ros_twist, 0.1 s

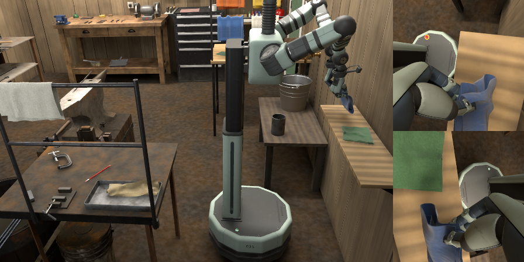R 438 -52 1051, 60 38 -70, -60 -36 -71, 0, tips 10 30 106, 18 42 106, 2 43 106, -11 40 103. L 435 50 1052, 62 -36 -69, 60 -36 72, 0, tips 15 -29 106, 18 -42 106, 5 -42 105, -11 -38 102. Base. Camera -65 -1684 1724, -13 87 -47, 99 12 -4

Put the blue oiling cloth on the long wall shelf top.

right_twist: {linear: {x: 0.038, y: 0.024, z: -0.038}, angular: {x: 0.00, y: 0.00, z: 0.00}}
right_gripper: {position: 0.000}
right_thumb: {thumb_x: 0.000, thumb_y: 0.000, thumb_z: 0.000}
right_index: {index_x: 0.000, index_y: 0.000, index_z: 0.000}
right_middle: {middle_x: 0.000, middle_y: 0.000, middle_z: 0.000}
right_ring: {ring_x: 0.000, ring_y: 0.000, ring_z: 0.000}
left_twist: {linear: {x: 0.038, y: 0.023, z: -0.038}, angular: {x: 0.00, y: 0.00, z: 0.00}}
left_gripper: {position: 0.000}
left_thumb: {thumb_x: 0.000, thumb_y: 0.000, thumb_z: 0.000}
left_index: {index_x: 0.000, index_y: 0.000, index_z: 0.000}
left_middle: {middle_x: 0.000, middle_y: 0.000, middle_z: 0.000}
left_ring: {ring_x: 0.000, ring_y: 0.000, ring_z: 0.000}
cmd_vel: {linear: {x: 0.000, y: 0.000}, angular: {z: 0.00}}
